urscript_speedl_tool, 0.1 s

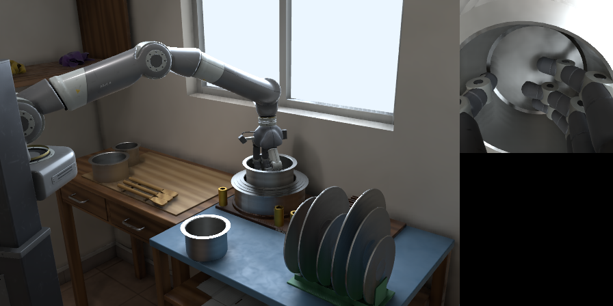R 112 610 1467, 2 100 -8, -25 9 96, 36, tips 0 -68 177, 30 9 174, 0 -9 162, -30 5 173. Base. Camera 721, -1 34 94, 100 4 0

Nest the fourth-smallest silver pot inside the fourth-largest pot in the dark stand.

speedl(in_tool([0.003, 0.013, 0.138, 0.00, 0.00, 0.00]), a=5)
rq_move(155)
set_thumb([0.000, 0.000, 0.000])
set_index([0.000, 0.000, 0.000])
set_middle([0.000, 0.000, 0.000])
set_ring([0.000, 0.000, 0.000])
set_base([0.000, 0.000, 0.00])
